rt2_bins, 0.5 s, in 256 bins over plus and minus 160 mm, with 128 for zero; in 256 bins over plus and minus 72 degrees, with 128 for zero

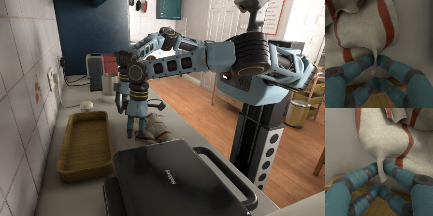R 594 -118 86, 10 0 -99, -29 96 -3, 0, tips 19 -3 132, 19 12 132, -19 5 132, -19 -5 132. L 597 100 86, 10 0 -99, 30 95 3, 0, tips 18 3 132, 19 -13 132, -19 -5 132, -19 5 132. Base. Camera 729 670 442, -34 -85 -40, -93 36 3

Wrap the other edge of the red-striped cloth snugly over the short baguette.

0 62 133 143 123 128 178 255 128 128 128 128 128 128 128 128 128 128 128 128 62 125 142 134 128 77 255 128 128 128 128 128 128 128 128 128 128 128 128 128 128 128
